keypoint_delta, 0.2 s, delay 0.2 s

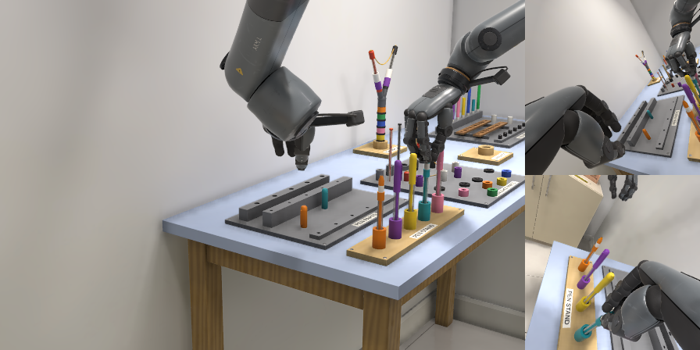R 316 353 1351, -2 100 -5, -92 -4 -38, 1, tips 17 36 123, 24 53 125, 6 55 124, -13 40 65. L 55 284 1093, 10 86 50, 8 50 -86, 14, tips 17 -32 124, 25 -62 124, 6 -62 125, -14 -63 121. Camera 491, 0 28 96, 100 1 0

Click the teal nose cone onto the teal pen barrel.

R500504500496500498505501502t500505499i500496499m500499500r500501497 L500500500500498504500502496t500500499i500500501m500500500r500500500
